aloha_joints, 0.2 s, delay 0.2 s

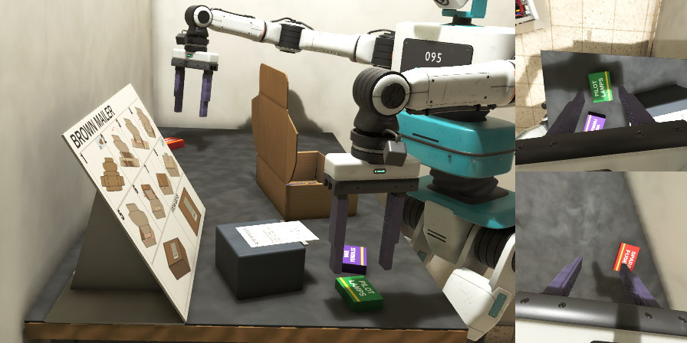R joints 97 65 -87 65 91 -94 -28, 522 -520 973, 10 4 -99, 48 -88 1, 78. L joints 96 31 -103 45 -79 86 -94, 622 332 911, 0 0 -100, 96 -29 0, 70. Torso joints 333. Camera 1147 878 1282, -50 -81 -30, -86 51 4
[1.680, 0.538, -1.803, 0.791, -1.379, 1.508, -1.632, 0.55, 1.695, 1.126, -1.510, 1.133, 1.585, -1.646, -0.490, 0.61, 0.333]

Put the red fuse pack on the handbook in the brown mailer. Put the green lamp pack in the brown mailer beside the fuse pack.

[1.680, 0.537, -1.803, 0.789, -1.379, 1.509, -1.633, 0.55, 1.639, 0.943, -1.501, 0.619, 1.586, -1.569, -0.716, 0.61, 0.333]
